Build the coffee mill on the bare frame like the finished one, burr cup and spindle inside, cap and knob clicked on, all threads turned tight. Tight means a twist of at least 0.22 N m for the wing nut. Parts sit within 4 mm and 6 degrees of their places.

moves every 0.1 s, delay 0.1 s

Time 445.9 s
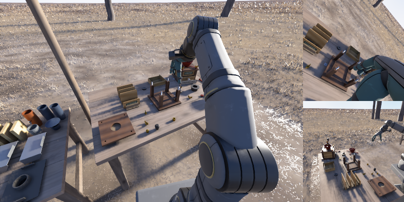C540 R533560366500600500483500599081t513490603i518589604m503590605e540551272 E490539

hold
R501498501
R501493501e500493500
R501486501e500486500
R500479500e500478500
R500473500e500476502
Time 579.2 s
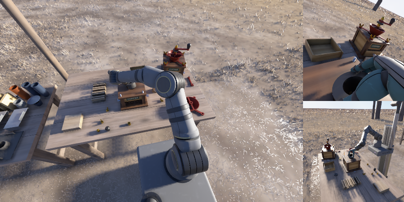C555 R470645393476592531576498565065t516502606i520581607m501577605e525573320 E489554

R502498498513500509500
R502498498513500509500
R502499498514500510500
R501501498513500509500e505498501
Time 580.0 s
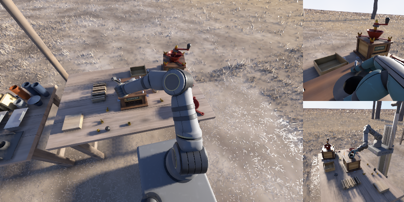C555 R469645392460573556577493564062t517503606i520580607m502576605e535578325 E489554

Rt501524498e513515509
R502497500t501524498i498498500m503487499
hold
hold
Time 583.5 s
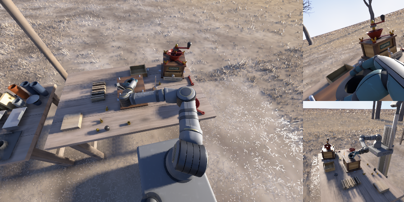C555 R467643393447545572579493562058t516505606i518573607m501578605e548611333 E489554

R501500499
R501503499e500503500
R501506500e500507500
R501507500e500508500
hold
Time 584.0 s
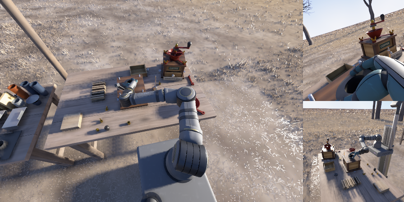C555 R467643393447545572578493562058t516505606i518573607m501578605e548611333 E489554

hold
hold
Rt500508501i500504500m501494501
Rt498498501m499513499
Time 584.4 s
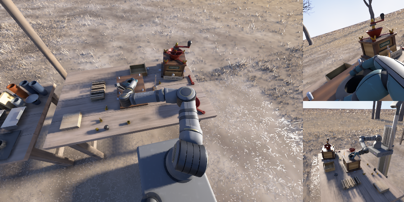C555 R467643393447545572578493562058t516505606i518573607m501578605e548611333 E489554

Rt498504502i499505500m500514499
R500499500t498499500i499506499m501514498
R500500500t499493499i500507499m501513497
Rt498488498i500511497m501507500
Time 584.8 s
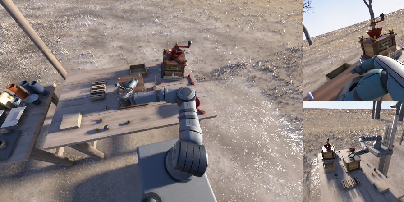C555 R467643393447545572578493562070t514505607i518581607m501594603e548611334 E489554

Rt498488498i500511497m502502501
Rt499492498
Rt499495499m501497501
Rm501498500
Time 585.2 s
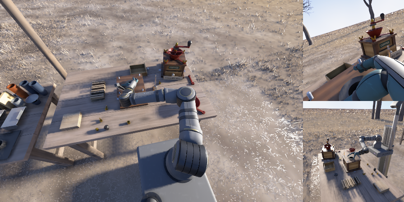C555 R467643393447545572578493562081t513494605i518589604m503597604e548611334 E489554

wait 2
R501497500t500499500
R501492500e500493500
R501486500e500486500
R500484500e499484500
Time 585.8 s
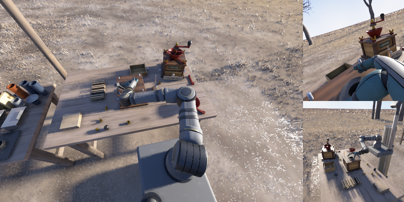C555 R467643393447545572578493562081t512491604i518590604m504595604e548611333 E489554

R500489500e499488501
Re500495500
hold
hold
